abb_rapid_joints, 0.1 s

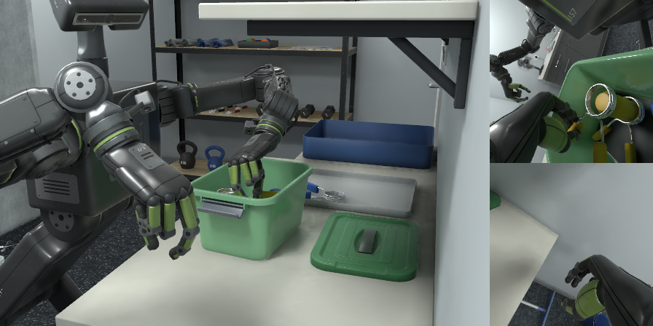R joints 129 88 -101 124 -98 85 -139, 393 -376 196, -1 0 -100, 100 -10 -1, 24, tips 15 27 124, 23 66 126, 6 66 125, -10 40 66, -22 39 59. L joints 100 45 -96 116 126 -47 -71, 371 20 117, 26 -29 -92, 55 83 -11, 5, tips 16 -35 124, 25 -56 125, 8 -55 125, -10 -43 56, -22 -42 51. Torso joints 352. Base. Camera 711 -925 487, -34 90 -28, 94 35 0
T_ROB_R: MoveAbsJ [128.6,87.8,-100.8,123.9,-97.7,84.7,-138.8], vmax, fine, tool0;
T_ROB_R: g_MoveTo 24.3;
T_ROB_R: Set_thumb [14.8,27.1,124.3];
T_ROB_R: Set_index [23.3,66.3,125.7];
T_ROB_R: Set_middle [5.9,66.4,125.3];
T_ROB_R: Set_ring [-9.9,40.1,66.3];
T_ROB_R: Set_little [-21.7,39.1,59.4];
T_ROB_L: MoveAbsJ [100.2,44.7,-96.0,116.5,125.8,-47.4,-70.9], vmax, fine, tool0;
T_ROB_L: g_MoveTo 5.2;
T_ROB_L: Set_thumb [16.3,-34.9,124.1];
T_ROB_L: Set_index [24.6,-55.5,125.2];
T_ROB_L: Set_middle [7.8,-54.6,125.1];
T_ROB_L: Set_ring [-9.8,-43.0,56.0];
T_ROB_L: Set_little [-21.8,-42.0,50.8];
Set_torso [352.5];
Set_base [0.0,0.0,0.0];

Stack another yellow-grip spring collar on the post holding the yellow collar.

T_ROB_R: g_MoveTo 25.0;
T_ROB_R: Set_thumb [14.6,26.9,124.3];
T_ROB_R: Set_index [23.3,66.5,125.7];
T_ROB_R: Set_middle [5.9,66.6,125.4];
T_ROB_R: Set_ring [-10.0,40.1,66.5];
T_ROB_R: Set_little [-21.5,39.1,59.3];
T_ROB_L: MoveAbsJ [97.0,44.5,-97.4,116.8,122.8,-45.3,-71.7], vmax, fine, tool0;
T_ROB_L: g_MoveTo 0.0;
T_ROB_L: Set_thumb [19.1,-61.8,112.1];
T_ROB_L: Set_index [21.0,-43.9,119.8];
T_ROB_L: Set_middle [5.5,-41.9,118.8];
T_ROB_L: Set_ring [-10.0,-42.9,55.9];
T_ROB_L: Set_little [-21.1,-41.2,51.4];
Set_base [-0.2,0.3,0.0];
